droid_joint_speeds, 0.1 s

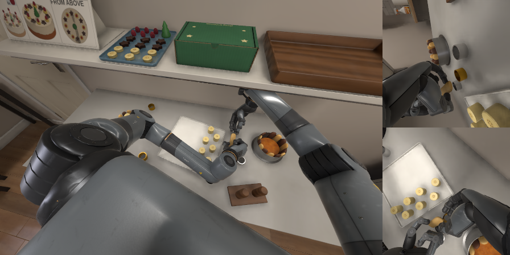R joints 65 12 -56 55 80 -99 23, 527 19 124, -80 -20 -56, 44 43 -78, 27, tips 16 25 124, 25 68 124, 6 69 124, -13 40 66. L joints 38 35 -91 110 -26 -77 26, 472 7 81, 71 48 -52, -51 86 11, 12, tips 17 -26 107, 26 -65 109, 6 -44 70, -13 -40 62. Torso joints 736. Base. Head 30 56. Camera 112 36 659, 48 28 -83, 50 -87 0

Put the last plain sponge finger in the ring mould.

[0.01, -0.07, -0.06, -0.04, -0.03, -0.02, -0.03, 0.74, 0.000, 0.021, 0.000, -0.004, -0.016, 0.000, 0.000, -0.020, 0.000, 0.000, 0.000, 0.000, 0.00, 0.00, 0.00, 0.00, 0.00, 0.00, 0.00, 0.89, 0.000, 0.000, 0.000, 0.000, 0.000, 0.000, 0.000, 0.000, 0.000, 0.000, 0.000, 0.000, 0.000, 0.000, 0.000, 0.00, 0.00, 0.00]
